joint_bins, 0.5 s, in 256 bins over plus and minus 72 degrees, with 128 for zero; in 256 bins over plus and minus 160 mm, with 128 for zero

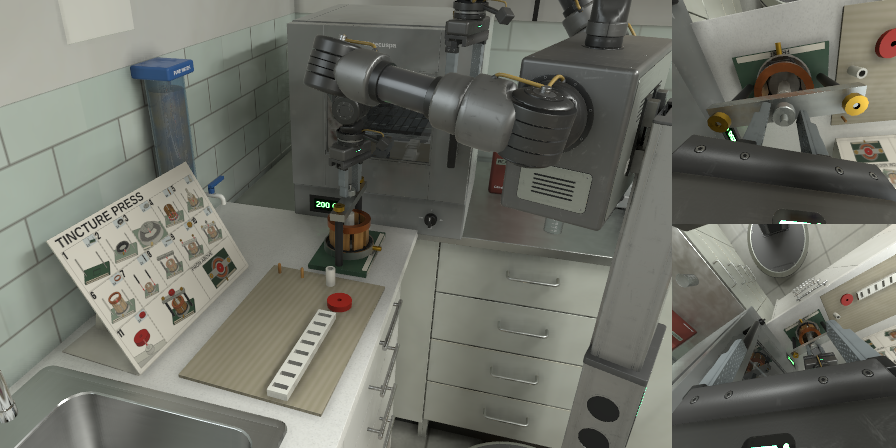R joints 140 7 -88 119 -67 47 -147, 316 -21 1386, 0 0 -100, 0 100 0, 110. L joints 98 5 -109 82 -73 11 165, 553 57 1094, 0 0 -100, 4 100 0, 37. Torso joints 909. Base. Camera -175 1093 1650, 53 -71 -46, -80 -60 0

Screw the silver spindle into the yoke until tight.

128 128 128 128 128 128 128 255 129 127 125 128 131 130 109 47 128 128 128 128
